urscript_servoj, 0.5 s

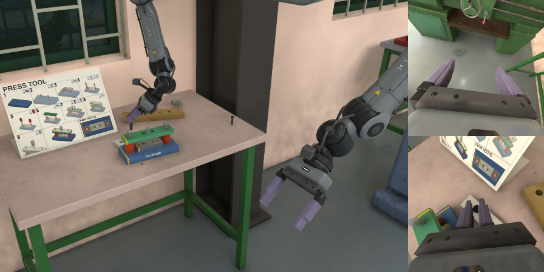R joints 47 52 -141 85 21 -62 -32, 284 -507 103, 50 -51 -70, -71 -70 0, 17. L joints 66 64 -123 94 14 -22 -89, 528 377 260, 73 -13 -67, -18 -98 0, 94. Torso joints 744. Base. Camera 1185 748 854, -64 -60 -48, -69 73 1
servoj([0.8135, 0.9043, -2.4601, 1.4749, 0.3658, -1.0824, -0.5528]) # right
rq_move(210) # right
servoj([1.1494, 1.1112, -2.1470, 1.6432, 0.2475, -0.3765, -1.5618]) # left
rq_move(0) # left
set_torso([0.744])
set_base([0.000, 0.000, 0.0000])

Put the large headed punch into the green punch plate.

servoj([0.8913, 0.9488, -2.5666, 1.7202, 0.9164, -1.0469, -1.2688]) # right
rq_move(234) # right
servoj([1.1487, 1.1103, -2.1471, 1.6418, 0.2483, -0.3766, -1.5617]) # left
set_base([0.000, 0.000, 0.0001])
